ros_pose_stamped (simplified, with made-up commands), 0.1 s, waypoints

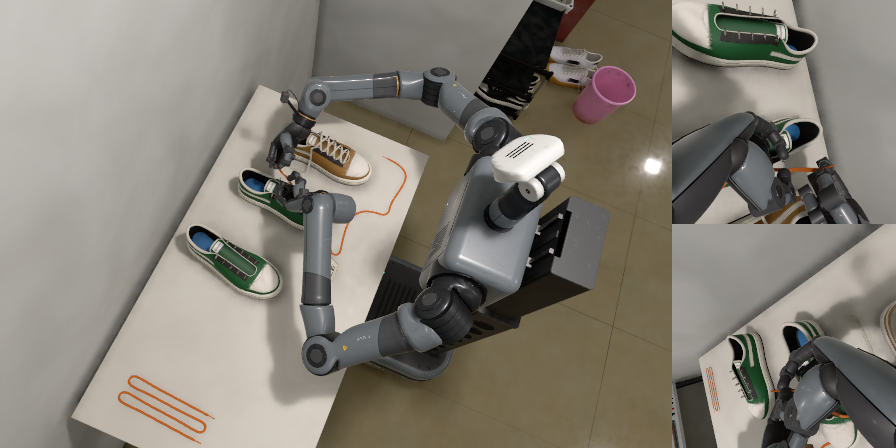R 570 -32 184, -25 96 -14, 53 2 -84, 0, tips 17 40 108, 24 51 110, 6 45 63, -14 43 56. L 544 -30 149, 65 -71 -27, -29 -56 78, 3, tips 18 -33 108, 25 -60 109, 6 -44 74, -13 -40 67. Base. Camera 324 526 1452, 3 -35 -93, -92 -38 11
right_pose: {position: {x: 0.5700, y: -0.0320, z: 0.1845}, orientation: {x: -0.694, y: -0.296, z: -0.096, w: 0.649}}
right_gripper: {position: 0.0000}
right_thumb: {thumb_x: 0.0171, thumb_y: 0.0401, thumb_z: 0.1083}
right_index: {index_x: 0.0242, index_y: 0.0505, index_z: 0.1099}
right_middle: {middle_x: 0.0056, middle_y: 0.0453, middle_z: 0.0633}
right_ring: {ring_x: -0.0136, ring_y: 0.0432, ring_z: 0.0562}
left_pose: {position: {x: 0.5438, y: -0.0304, z: 0.1486}, orientation: {x: 0.797, y: 0.043, z: 0.382, w: 0.466}}
left_gripper: {position: 0.0029}
left_thumb: {thumb_x: 0.0175, thumb_y: -0.0326, thumb_z: 0.1079}
left_index: {index_x: 0.0251, index_y: -0.0603, index_z: 0.1092}
left_middle: {middle_x: 0.0056, middle_y: -0.0436, middle_z: 0.0745}
left_ring: {ring_x: -0.0131, ring_y: -0.0403, ring_z: 0.0667}
base: {forward: 0.0000, left: 0.0000, turn_left: 0.000}

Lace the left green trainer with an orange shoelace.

right_pose: {position: {x: 0.5696, y: -0.0322, z: 0.1848}, orientation: {x: -0.696, y: -0.294, z: -0.094, w: 0.648}}
right_thumb: {thumb_x: 0.0178, thumb_y: 0.0458, thumb_z: 0.1057}
right_index: {index_x: 0.0242, index_y: 0.0447, index_z: 0.1059}
right_middle: {middle_x: 0.0056, middle_y: 0.0453, middle_z: 0.0632}
right_ring: {ring_x: -0.0134, ring_y: 0.0433, ring_z: 0.0562}
left_pose: {position: {x: 0.5522, y: -0.0403, z: 0.1454}, orientation: {x: 0.798, y: 0.032, z: 0.383, w: 0.464}}
left_gripper: {position: 0.0028}
left_thumb: {thumb_x: 0.0176, thumb_y: -0.0326, thumb_z: 0.1079}
left_index: {index_x: 0.0252, index_y: -0.0601, index_z: 0.1094}
left_middle: {middle_x: 0.0056, middle_y: -0.0437, middle_z: 0.0737}
left_ring: {ring_x: -0.0133, ring_y: -0.0405, ring_z: 0.0659}
